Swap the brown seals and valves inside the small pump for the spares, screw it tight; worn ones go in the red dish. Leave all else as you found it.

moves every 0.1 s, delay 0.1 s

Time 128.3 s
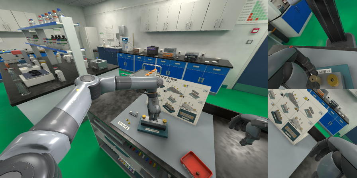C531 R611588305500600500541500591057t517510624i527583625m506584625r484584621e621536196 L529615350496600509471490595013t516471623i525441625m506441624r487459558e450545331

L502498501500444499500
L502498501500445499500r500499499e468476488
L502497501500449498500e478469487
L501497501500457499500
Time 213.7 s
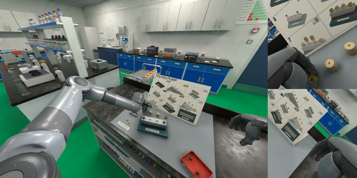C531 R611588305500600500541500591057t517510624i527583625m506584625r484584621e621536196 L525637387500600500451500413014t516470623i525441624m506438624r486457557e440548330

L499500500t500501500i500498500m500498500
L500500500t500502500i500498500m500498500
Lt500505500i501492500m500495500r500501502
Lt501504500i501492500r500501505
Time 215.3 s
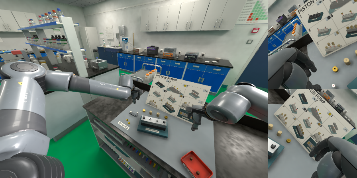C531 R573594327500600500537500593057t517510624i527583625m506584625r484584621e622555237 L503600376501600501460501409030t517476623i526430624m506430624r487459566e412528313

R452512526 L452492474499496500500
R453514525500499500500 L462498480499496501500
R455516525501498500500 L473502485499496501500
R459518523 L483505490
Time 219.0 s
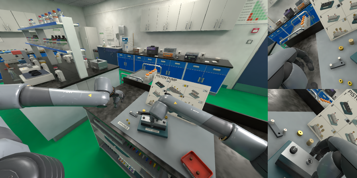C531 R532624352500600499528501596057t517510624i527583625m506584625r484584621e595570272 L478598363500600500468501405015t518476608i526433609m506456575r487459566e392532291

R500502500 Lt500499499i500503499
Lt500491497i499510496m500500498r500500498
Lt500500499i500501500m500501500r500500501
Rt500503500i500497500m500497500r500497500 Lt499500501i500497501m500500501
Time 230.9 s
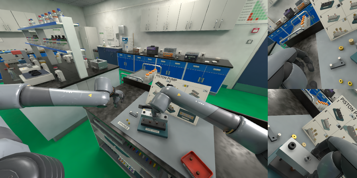C531 R534612352504600498528501596035t517521624i526572625m506573625r485572621e596564272 L478598363500600500468500405011t517473608i526435609m506456575r487459567e392531291

R501484499501501500500
R504475497501502500500
R507469494500503500500
R515464490500503500500
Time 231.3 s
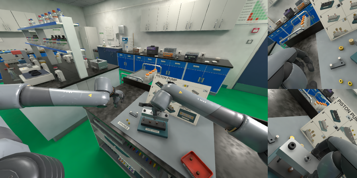C531 R535607351504600499529500596035t517521624i526572625m506572625r485572621e596561272 L478598363500600500468500405011t517473608i526435609m506456575r487459567e392531291

R524465485500503500500
R531468480500503500500e523491480
R535473477499503500500t507553472m500481492r500493499e525492476
R538477476499503500500e526491472
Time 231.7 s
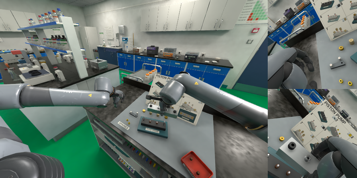C531 R545593345504600499534500594035t517521624i526572625m506572625r485572621e604556266 L478598363501600500468500405011t517473608i526435609m506456575r487459567e392531291

R538480476500503500500
R538484476500503500500
R539486476500503500500 L501499499
R540488475499503500500 L509501497500502500500
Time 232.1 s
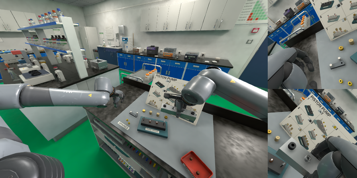C531 R561585335504600499538500592035t517521624i526572625m506572625r485572621e615552253 L478598363500600500468500405011t517473608i526435609m506456575r487459567e392531291

R540489474499503500500 L519503495501505500500
R540490474500503500500 L534507493502509500500
R540492474500503500500 L547510490502512500500e523494530
R541493475499503499500 L555512488502514500500e530493535
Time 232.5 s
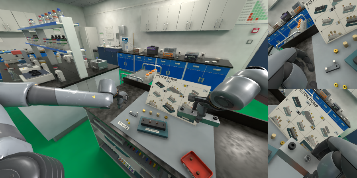C531 R579581324504600498542500591035t517521624i526572625m506572625r485572621e623549234 L486600361501600501461501408011t517473608i526435609m506456575r487459567e396531297

R541494475499503499500 L558513487502514499500e534497536
R540495475500503500500 L558516487502514498500e538502535
R540496474500504500500 L557519487502514498500
R540497474500504500500 L549523489502512499500
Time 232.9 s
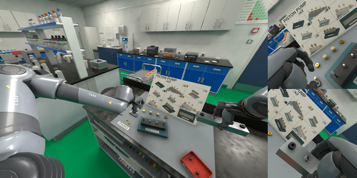C531 R597580313504600498546500589035t517521624i526572625m506572625r485572621e625544214 L511606355502600504442504418011t517473608i526435609m506456575r487459567e410529312

R540498474500503500500 L539526491501509499500
R540498474499503500500 L523527494501506499500
R539499474499503500500 L508525497
R539501474500504500500 L500520500
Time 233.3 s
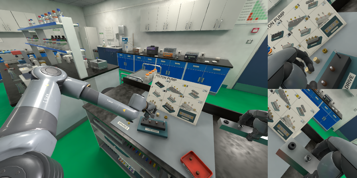C531 R614580301504600497550501586035t517521624i526572625m506572625r485572621e620534195 L528617351503600505431506428011t517473608i526435609m506456575r487459567e424535323

R537503475500504499500 L498514500500500499500e501505502
R533505478500503499500 L498507500e502503501
R527506482500503500500 Le500501500
R520506487500503500500
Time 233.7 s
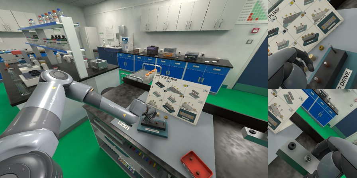C531 R631583291504600496555501584035t517521624i526572625m506572625r485572621e612525184 L529623351504600505431506428011t517473608i526435609m506456575r487459567e426539324

R513506491500503500500
R508505495
R503504497500502499500
hold
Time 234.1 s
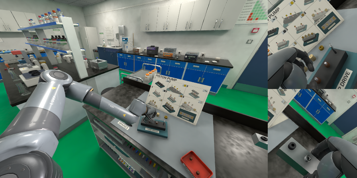C531 R638586287504600496558501582035t517521624i526572625m506572625r485572621e610522182 L529623351504600505431506428011t517473608i526435609m506456575r487459567e426539324

R499498499500500500500
hold
hold
hold
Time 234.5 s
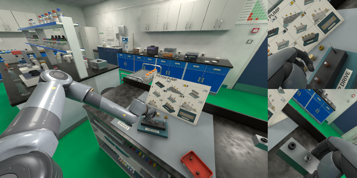C531 R638587286504600496559501581035t517521624i526572625m506572625r485572621e610522182 L529623351504600505431506428011t517473608i526435609m506456575r487459567e426539324

hold
hold
R498496500
L499499499
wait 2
L500504501
L500509501
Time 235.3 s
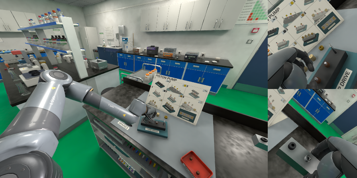C531 R638587286504600496558501581035t517521624i526572625m506572625r485572621e610522182 L529623351504600505431506428011t517473608i526435609m506456575r487459567e426539324

L499512500
L499512501t500497500i500502500
L499510500t500495500i500505500
L499506499
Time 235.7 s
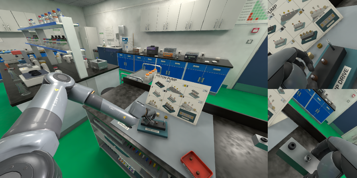C531 R638587286504600496558501581035t517521624i526572625m506572625r485572621e610522182 L529628351504600505431506428011t517473608i526435609m506456575r487459567e427542325

Li500505500
L499502500i500505500
Lt500499500i500500501
Lt500498500i500499500
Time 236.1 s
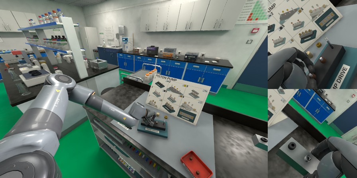C531 R638587286504600496558501581035t517521624i526572625m506572625r485572621e610522182 L529629351505600505431507428003t517468607i525441609m506456575r487459567e427543326

Lt500501500i500501499
Lt501493497i499510495m500500498r500500498
Lt503484492i499518489m500500497r500500497
Lt504478488i498522484m500500497r500500497
Lm500500497r500500497
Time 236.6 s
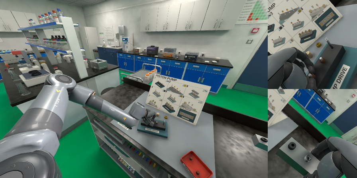C531 R638587286504600496558501581035t517521624i526572625m506572625r485572621e610522182 L529629351504600505431506428001t517467606i525442608m506456573r487459565e427543325

Rt506553473i497468488 Lt505477487i498522484m500500497r500500497
Lm500500497r500500497
Lm500500497r500500497
R499497500
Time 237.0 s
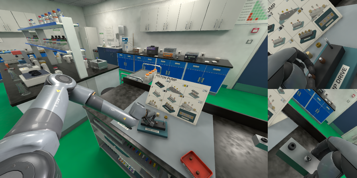C531 R638587286504600496558501581035t515521624i526572625m506573625r485573621e610522182 L529629351505600505431507428000t515466606i525443609m506456569r487459562e427543326

L499500501m500500497r500499497
L499499500
L499497500m500500497r500499498
L499496500
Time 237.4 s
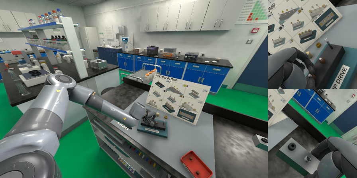C531 R638587286504600496558501581035t515521624i526572625m506573625r485573621e610522182 L529629351504600505431506428000t515466607i525443609m506456566r487458558e427543326

L499495500
L499493500
Rt509553473r500492498 L499492500
L499491500
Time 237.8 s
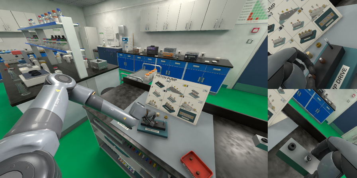C531 R638587286504600496558501581035t515521624i526572625m506573625r485573621e609522182 L529629350504600504431506428000t515465607i525443610m506456564r487458557e427542325

hold
hold
hold
L499498501t504488494i499513492
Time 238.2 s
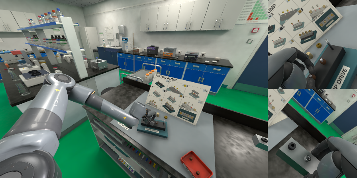C531 R638587286504600496558501581035t516521624i526572625m506572625r485572621e609522182 L529628350504600504431506428000t515465607i525443610m506456564r487458557e426542325

L499500501t500500499i500501500
L499501501t500501500i500499500
L499502501t500502500i500498500
Lt500502500i500498500
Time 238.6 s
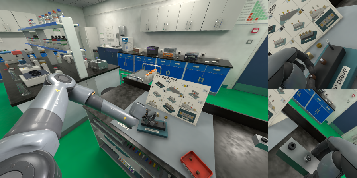C531 R638587286504600496558501581035t516521624i526572625m506572625r485572621e610522182 L529628351504600505431507428000t515466607i525443610m506456564r487458557e427543326

L499501500t500502500i500497500
Lt501504500i500496499m500501504r500501503
L499500499t502503500m500500506r500501505
Lt502495500i499506499m500500510r500501509
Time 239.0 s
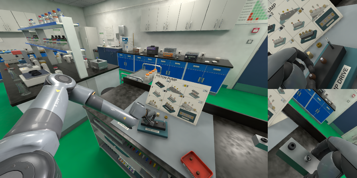C531 R638587286504600496558501581035t516521624i526572625m506572625r485572621e610522182 L529629351504600505431506428006t515470607i525439610m506456565r487458558e427543325

L499500500t501496501i499505500r500501507
Li500505500
Lt501498499i500504498r500500501
Lt502488494i499512492m500500498r500500498
